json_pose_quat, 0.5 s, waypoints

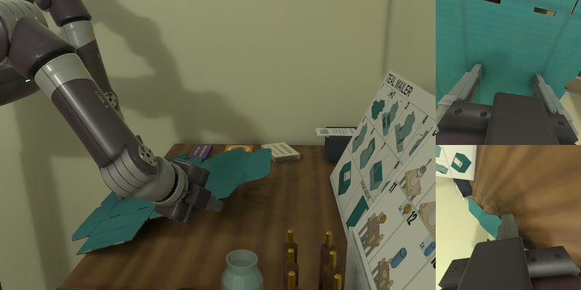R 642 -177 884, 39 71 -59, -30 -50 -81, 0. L 429 8 824, 32 0 -95, -95 0 -32, 94. Base. Camera 768 -846 1225, -16 94 -31, 99 15 -4
{"right": {"position": [0.642, -0.177, 0.884], "rotation": [0.440, -0.860, 0.232, -0.110], "gripper": 0.000}, "left": {"position": [0.429, 0.008, 0.824], "rotation": [0.115, -0.699, 0.696, -0.117], "gripper": 0.094}, "base": [0.000, 0.000, 0.000]}

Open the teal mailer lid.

{"right": {"position": [0.642, -0.161, 0.877], "rotation": [0.469, -0.845, 0.237, -0.100]}, "left": {"position": [0.426, 0.009, 0.825], "rotation": [0.172, -0.689, 0.682, -0.176]}}
